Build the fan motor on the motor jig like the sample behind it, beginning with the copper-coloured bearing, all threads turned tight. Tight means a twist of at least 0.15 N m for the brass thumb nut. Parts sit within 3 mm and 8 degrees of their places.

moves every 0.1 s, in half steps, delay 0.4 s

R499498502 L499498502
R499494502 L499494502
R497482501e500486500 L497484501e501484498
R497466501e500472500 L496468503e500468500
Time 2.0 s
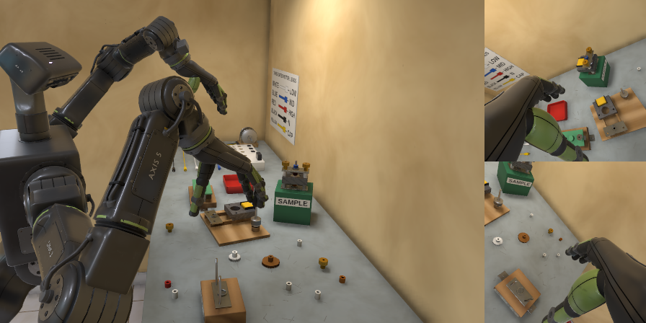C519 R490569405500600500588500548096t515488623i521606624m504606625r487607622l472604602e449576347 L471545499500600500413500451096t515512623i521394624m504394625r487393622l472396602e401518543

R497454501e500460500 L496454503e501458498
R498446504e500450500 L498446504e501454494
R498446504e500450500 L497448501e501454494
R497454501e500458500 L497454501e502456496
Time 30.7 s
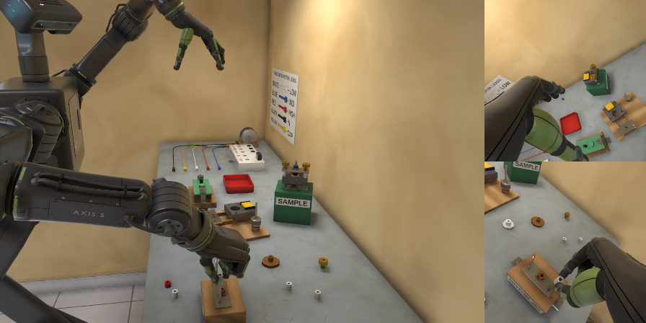C519 R489605400494598519588496548000t516536624i516558625m507544566r490542558l478541553e401539359 L467516507499600500404500471096t515512623i521394624m504394625r487393622l472396602e408489565

R497514501
Rt499504499i500496499
Rm500500501r500500501l501499501
hold
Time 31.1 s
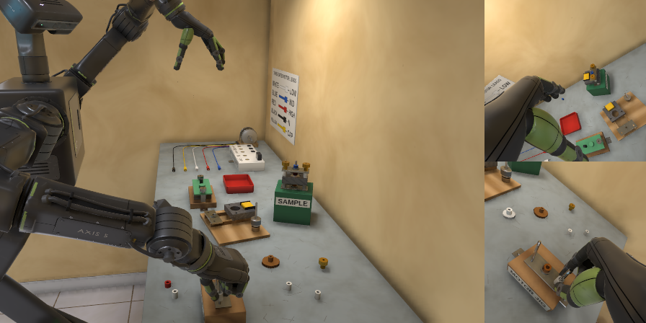C519 R489615400494598519587496548000t516536624i516558625m507544566r490542558l478541553e404541360 L468516507499600500404499471096t515512623i521394624m504394625r487393622l472396602e408489565

R499500502m500500502r500500502
Rt500503499i501496499r500500501
Rt500501500i500499500m500500499r500500499
R497498501t500499500i500501500m500500499r500500499
Rt500497500i499503500
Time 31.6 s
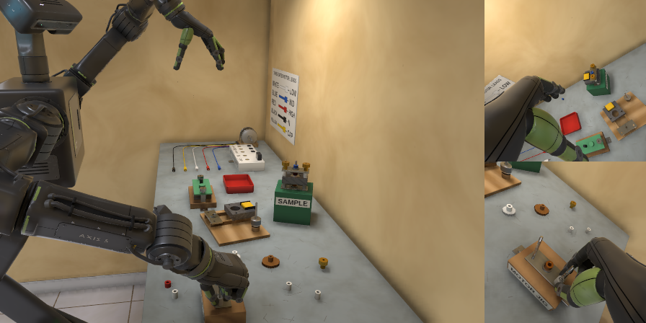C519 R489617400494598519587496548000t515536624i516558625m507544567r490542559l479540554e405541360 L467516507499600500404500471096t515512623i521394624m504394625r487393622l472396602e408489565

Rt500495500i499505500
Rt500493500i499507500m500499503r500500502l500500502
Ri500505500m500498504l500499502
Rm499499504l500498503
Rm499499503r499500502l500499503
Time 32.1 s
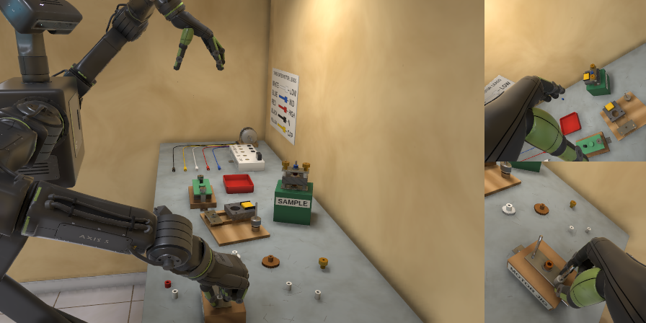C519 R489617400494598518587496548003t515534624i516560625m507544566r490541559l479540554e405541360 L468516506499600500404499471096t515512623i521394624m504394625r487393622l472396602e408489565

Rl500500502
Rm500500502r500500502
Rm500501502r500500502l500500502
Rr500500502
Rm500501502
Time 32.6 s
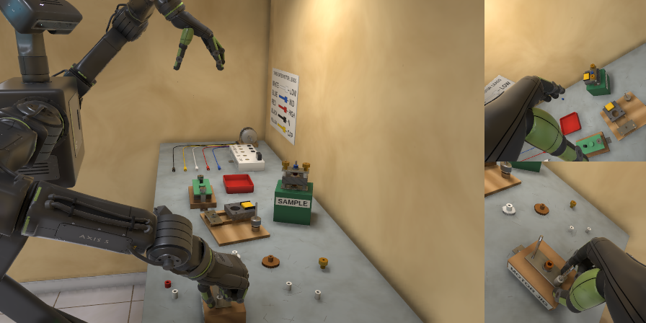C519 R489617400494598518587496548011t515528624i516566625m506543571r490541562l479539558e405541360 L467516507499600500404500471096t515512623i521394624m504394625r487393622l472396602e408489565

Rr500499501
R499492502r500499501
R499472502
R498446504
R500424504r500500501
R510416510
R543434533
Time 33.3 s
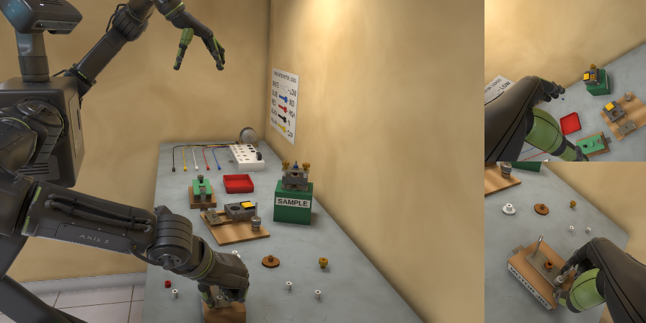C519 R489617400494598518587496548012t515528624i516566626m506543574r490541565l478539560e405541360 L468516507499600500404500471096t515512623i521394624m504394625r487393622l472396602e408489565

R579458555
R598482566
R604496569
R597512568498500499500e605540549
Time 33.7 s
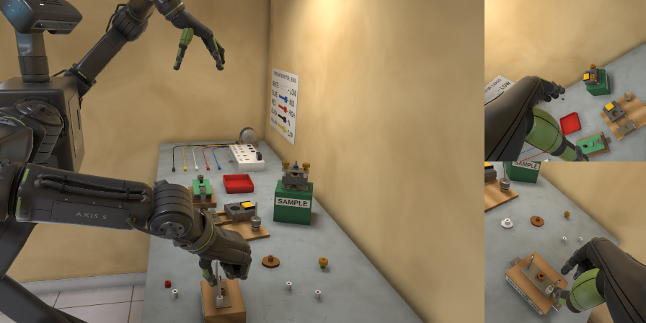C519 R490603400494598518588496548012t515528624i516566626m506544574r490540566l478539560e402539359 L467516507499600500404500471096t515512623i521394624m504394625r487393622l472396602e408489565

R589528563e595530555
R562558546
R532590525
R511588509
